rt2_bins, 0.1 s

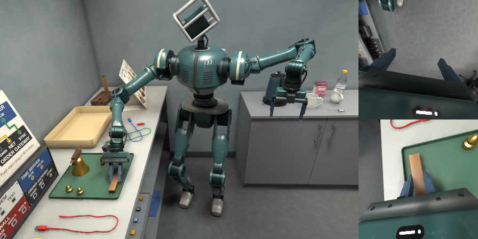R 673 -227 21, 62 19 -76, 30 -95 0, 25. L 295 454 236, 0 0 -100, 0 100 0, 110. Base. Camera 1318 325 750, -82 -30 -49, -32 95 -4

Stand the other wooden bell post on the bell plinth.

0 126 127 136 127 130 128 254 128 128 128 128 128 128 0 128 128 128
